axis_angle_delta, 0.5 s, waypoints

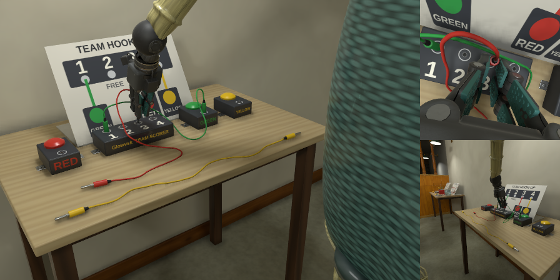R 782 141 100, 38 1 -92, 0 -100 -1, 12. Camera -206 616 513, 73 -53 -43, -60 -80 -1

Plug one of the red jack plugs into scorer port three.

position: 0.0 0.0 -3.0; rotation: 0.82 -0.51 0.25 0.1; gripper: 0.0
